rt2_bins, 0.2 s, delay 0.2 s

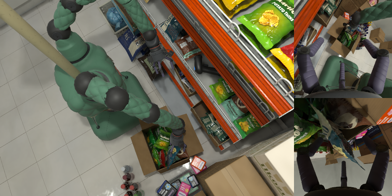R 222 -591 310, -41 -43 -80, 83 -55 -13, 102. L 410 -209 631, -12 -74 -67, -41 -58 71, 102. Camera 219 -735 1860, 2 34 -94, 85 -49 -17

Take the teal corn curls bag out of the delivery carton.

0 128 128 128 128 128 128 100 128 128 128 128 128 128 0
